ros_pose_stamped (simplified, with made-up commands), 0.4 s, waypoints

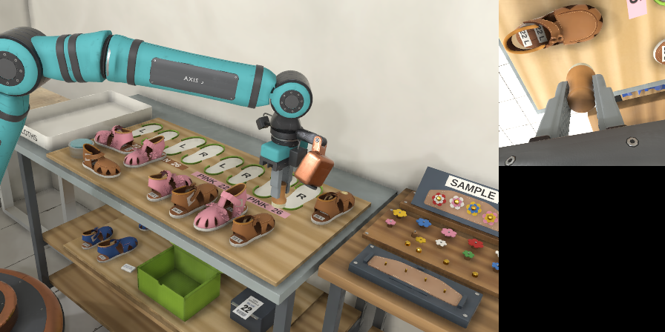R 610 -589 144, 0 0 -100, 100 6 0, 24. Base. Camera -130 -1181 675, 65 61 -45, 71 -71 7
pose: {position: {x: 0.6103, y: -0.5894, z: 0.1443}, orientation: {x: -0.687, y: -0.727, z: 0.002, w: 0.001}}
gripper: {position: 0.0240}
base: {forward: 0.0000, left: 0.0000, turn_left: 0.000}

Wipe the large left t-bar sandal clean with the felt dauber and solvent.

pose: {position: {x: 0.6278, y: -0.4641, z: 0.1676}, orientation: {x: -0.687, y: -0.727, z: 0.000, w: 0.002}}
gripper: {position: 0.0000}
